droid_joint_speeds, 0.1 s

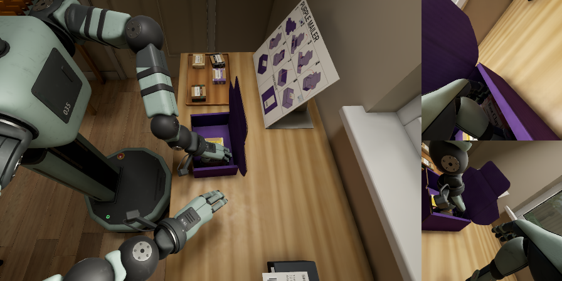R joints 139 83 38 119 29 -7 -91, 484 -275 946, 25 20 -95, 73 61 32, 81, tips 12 -10 103, 18 90 104, 3 90 105, -11 90 102. L joints 100 -18 58 74 64 20 9, 517 -97 808, 3 1 -100, -100 -7 -3, 72, tips 12 3 104, 18 -81 105, 3 -82 105, -11 -82 102. Torso joints 686. Base. Camera 501 -372 1476, 0 48 -88, 100 -1 0

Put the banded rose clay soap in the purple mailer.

[0.00, 0.00, 0.00, 0.00, 0.00, 0.00, 0.00, 0.00, 0.000, 0.000, 0.000, 0.000, 0.000, 0.000, 0.000, 0.000, 0.000, 0.000, 0.000, 0.000, 0.00, 0.01, -0.01, 0.02, 0.00, 0.01, 0.01, 0.09, 0.000, 0.025, 0.000, 0.000, -0.015, 0.000, 0.000, -0.010, 0.000, 0.000, -0.010, 0.000, 0.001, 0.000, 0.000, 0.00]
